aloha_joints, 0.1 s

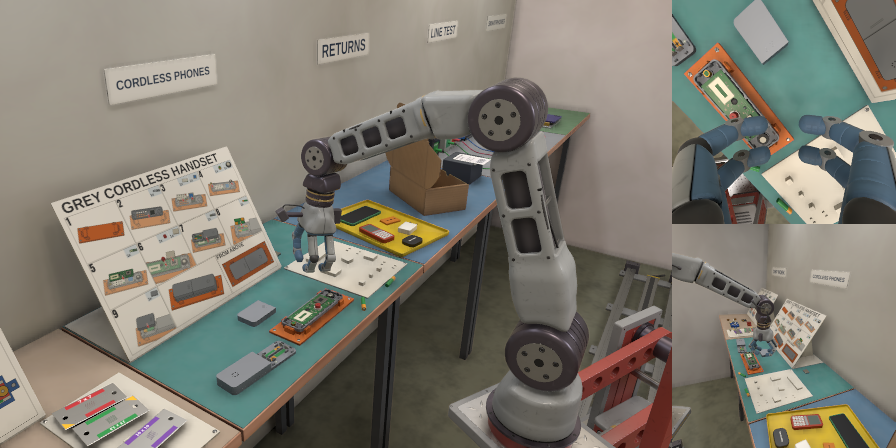R joints 62 13 104 7 59 33, 581 -430 880, 13 -2 -99, -15 -99 0, 30, tips 18 -23 131, 18 23 131, -18 23 131, -18 -23 131. Torso joints 178. Base. Camera 1078 524 1467, -46 -79 -41, -87 50 2
[1.077, 0.219, 1.822, 0.126, 1.028, 0.580, 0.24, 0.018, -0.023, 0.131, 0.018, 0.023, 0.131, -0.018, 0.023, 0.131, -0.018, -0.023, 0.131, 0.178, 0.000, 0.000, 0.000]

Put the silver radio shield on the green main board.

[1.198, 0.282, 1.730, 0.242, 1.053, 0.276, 0.24, 0.018, -0.023, 0.131, 0.018, 0.023, 0.131, -0.018, 0.023, 0.131, -0.018, -0.023, 0.131, 0.178, 0.000, 0.000, 0.000]
